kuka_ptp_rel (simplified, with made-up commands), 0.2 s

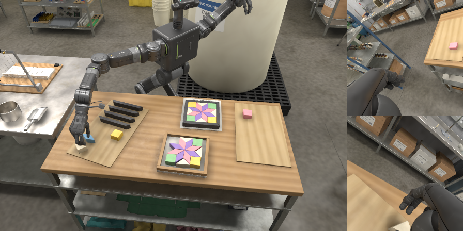R joints 84 107 -80 64 83 -55 17, 240 -840 96, 0 0 -100, 55 -83 0, 37, tips 15 20 124, 24 73 125, 6 73 125, -10 40 66, -22 39 59. L joints 163 62 -86 107 115 -115 51, 264 288 452, 0 0 -100, -100 0 0, 96, tips 15 12 123, 21 -106 124, 4 -106 125, -13 -107 122, -28 -104 102. Torso joints 241. Base. Camera 1205 -1106 1100, -54 49 -69, 67 74 -1

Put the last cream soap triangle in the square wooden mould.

R: PTP_REL {A1 1.21, A2 -1.58, A3 -3.28, A4 -7.42, A5 4.91, A6 2.46, A7 -7.16}
R: GRIP(37.7)
